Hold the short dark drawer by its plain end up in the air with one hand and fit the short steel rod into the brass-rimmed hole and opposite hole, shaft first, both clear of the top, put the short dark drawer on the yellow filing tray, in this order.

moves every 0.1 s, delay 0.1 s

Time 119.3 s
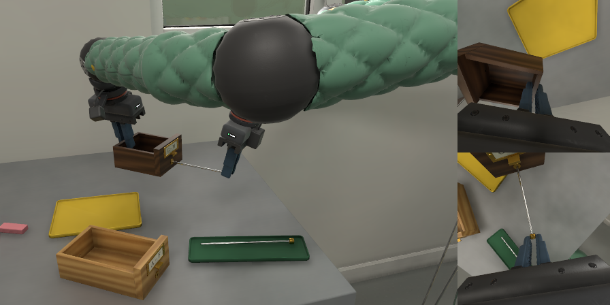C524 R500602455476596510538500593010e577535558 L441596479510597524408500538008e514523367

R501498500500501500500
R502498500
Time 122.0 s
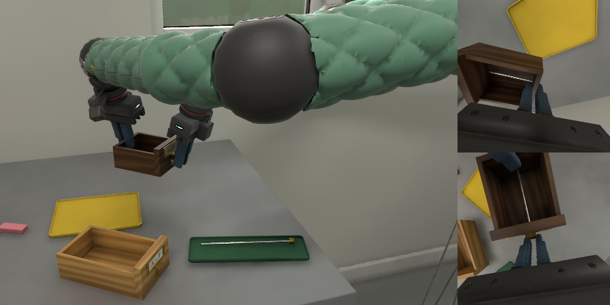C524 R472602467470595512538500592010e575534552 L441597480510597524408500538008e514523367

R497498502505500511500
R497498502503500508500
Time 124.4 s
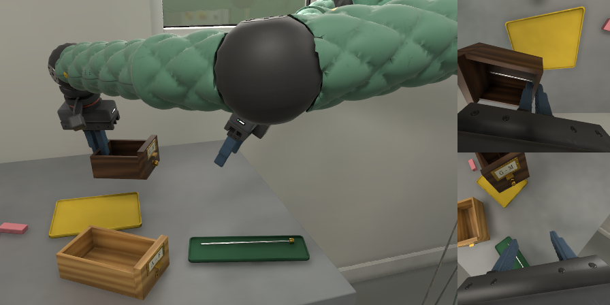C524 R499592455457589517538500592065e576526560 L427597467508596526401505509008e514524365

R502498500500500500526 L476509475500483501500
L476519476499483502500
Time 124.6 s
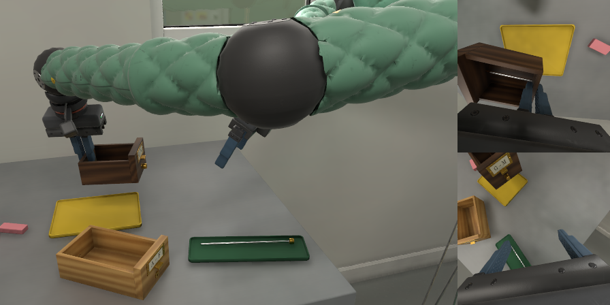C524 R500591455457589517538500592105e576525560 L421599461504596527400505496008e515524364

L484525482499487502500e496511511
L492527490500493502500e496511512
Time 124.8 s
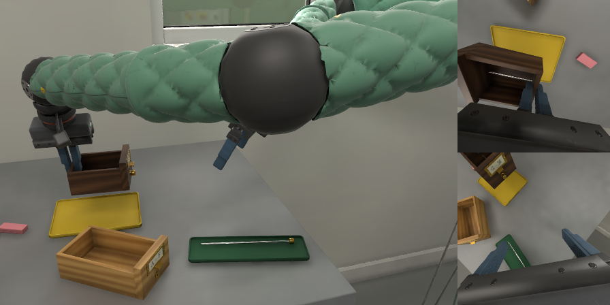C524 R500591455457589517538500593110e576525560 L416603456499596526402504482008e515526364

R502498501 L498521496500497502500
L502513499
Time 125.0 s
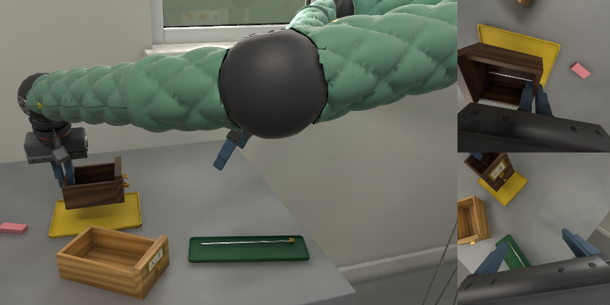C524 R500591455457589517538500593110e576526560 L413610453496596526403502476008e515527364

L502505500
hold
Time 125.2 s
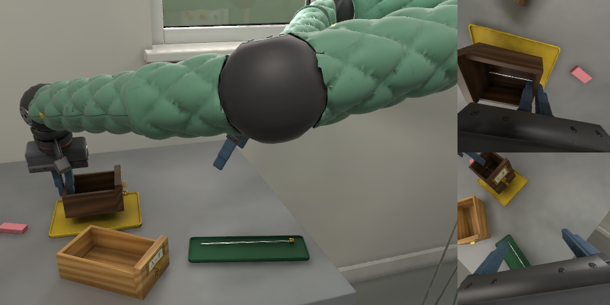C524 R500591455457589517538500593110e576526560 L413614453495596526403501475008e516528364

hold
hold
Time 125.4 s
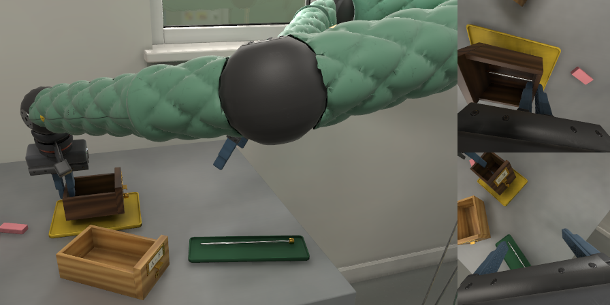C524 R500591455457589517538500593110e576526560 L413614453495596526403501475008e516528364

L502503502
L502509503499501501500
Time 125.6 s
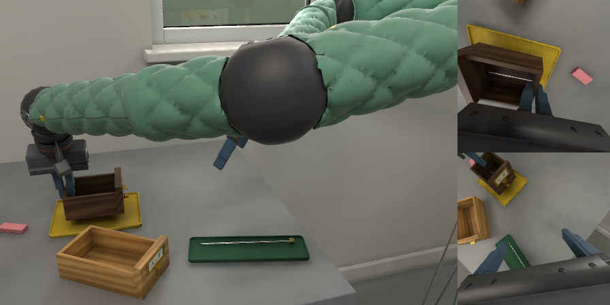C524 R500591455457589517538500593110e576526560 L413614453495596526403501475008e516529364

L501510502
L501507501
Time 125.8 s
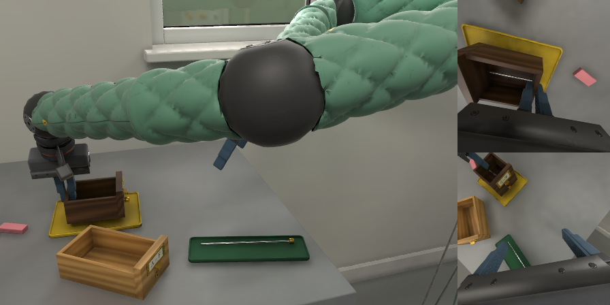C524 R500591455457589517538500592110e576526560 L413618453494597525403500476008e515530365

L502504500
L502501500
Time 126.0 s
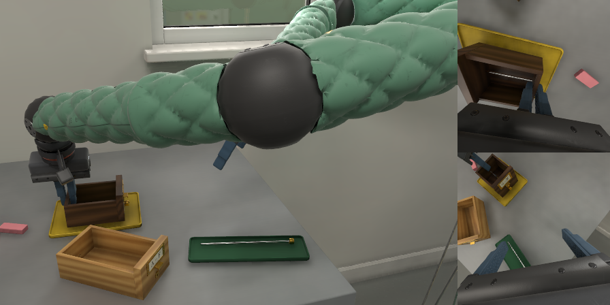C524 R500591455457589517538500592110e576526560 L413620454494597525403500476008e515530366

hold
hold
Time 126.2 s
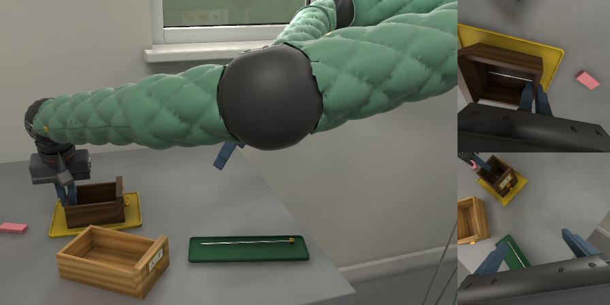C524 R500591455457589517538500593110e576526560 L413620454494597525403500476008e515531366

L502498500500500500524
hold
hold
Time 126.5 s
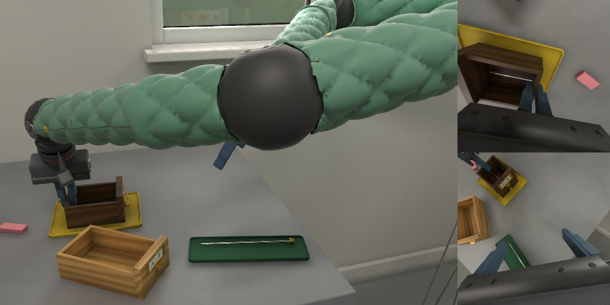C524 R500591455457589517538500593110e576526560 L413620454494597526403500476008e515531366

hold
L502496500
